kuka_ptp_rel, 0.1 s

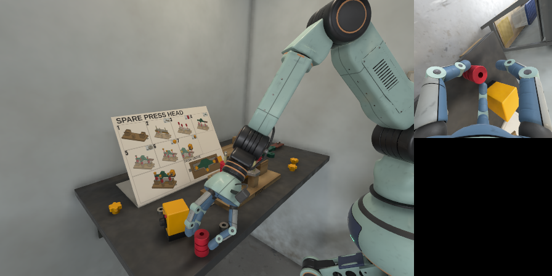R joints -32 26 117 109 23 -83, 397 400 51, 23 66 -71, 94 4 34, 53, tips 0 -34 147, 30 18 146, -30 17 146. Torso joints 188. Base. Camera 210 729 391, 44 -85 -29, -89 -46 1

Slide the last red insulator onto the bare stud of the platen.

PTP_REL {A1 -0.05, A2 0.10, A3 -0.07, A4 0.12, A5 -0.02, A6 -0.09}
GRIP(53.4)
